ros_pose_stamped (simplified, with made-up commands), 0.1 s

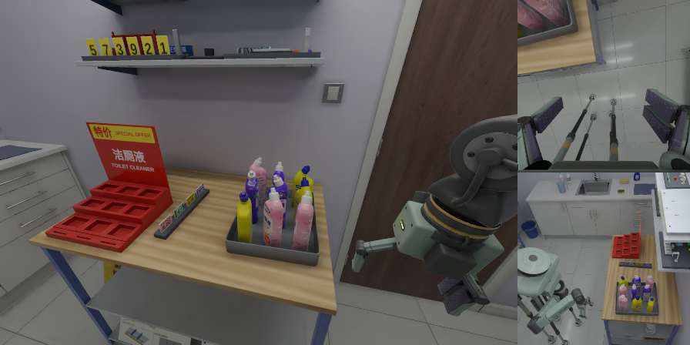R 516 -105 248, 9 9 -99, 0 -100 -9, 120. Base. Camera 240 34 558, 83 33 -46, 37 -93 0
pose: {position: {x: 0.5155, y: -0.1047, z: 0.2478}, orientation: {x: -0.998, y: 0.001, z: -0.046, w: 0.044}}
gripper: {position: 0.1200}
base: {forward: 0.0000, left: 0.0000, turn_left: 0.000}

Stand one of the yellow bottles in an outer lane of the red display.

pose: {position: {x: 0.5162, y: -0.1043, z: 0.2474}, orientation: {x: -0.998, y: 0.001, z: -0.045, w: 0.044}}
base: {forward: 0.0507, left: 0.0091, turn_left: 0.001}
